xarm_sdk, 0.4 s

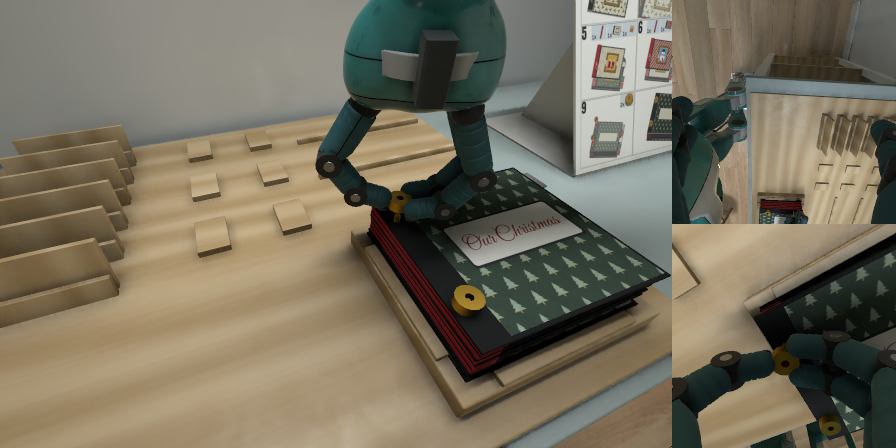R 354 -154 79, 1 -1 -100, -43 -90 1, 8, tips 0 -15 129, 12 10 131, -12 10 131. L 289 343 354, 1 0 -100, 100 0 1, 126, tips 0 75 145, 12 -74 147, -12 -74 147. Base. Head -22 42. Camera 186 -31 244, 69 -28 -67, -37 -93 0
right.set_servo_cartesian([354.3, -153.6, 79.1, 179.7, -0.5, -25.7])
right.set_gripper_position(51)
right.move_thumb(0.0, -14.5, 128.9)
right.move_index(11.5, 9.9, 130.6)
right.move_middle(-11.5, 10.4, 130.8)
left.set_servo_cartesian([289.2, 342.7, 354.1, 179.5, -0.1, 90.2])
left.set_gripper_position(850)
left.move_thumb(0.0, 75.1, 145.4)
left.move_index(11.5, -74.0, 146.6)
left.move_middle(-11.5, -74.0, 146.5)
base.move(0.0, 0.0, 0.0)
head.move(-22.0, 42.1)

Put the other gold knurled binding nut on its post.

right.set_servo_cartesian([354.3, -153.7, 70.1, 179.7, -0.5, -25.8])
right.set_gripper_position(0)
right.move_thumb(0.0, -9.5, 126.1)
right.move_index(11.5, 5.1, 128.4)
right.move_middle(-11.5, 6.1, 128.6)
left.set_servo_cartesian([289.1, 342.6, 353.9, 179.5, -0.1, 90.2])
head.move(-21.9, 42.0)
